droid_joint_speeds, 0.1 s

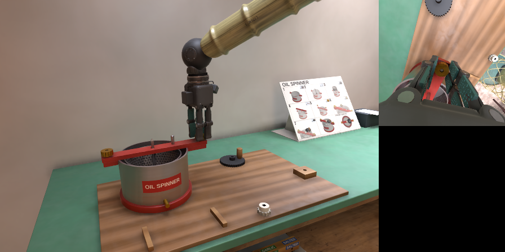R joints 127 27 32 81 133 64 123, 875 -271 183, 0 0 -100, -99 11 0, 29. Torso joints 595. Camera 300 163 410, 79 -54 -28, -58 -82 -5

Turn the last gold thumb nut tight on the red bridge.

[0.02, -0.03, -0.06, 0.00, 0.07, -0.03, 0.32, 0.81, 0.000]
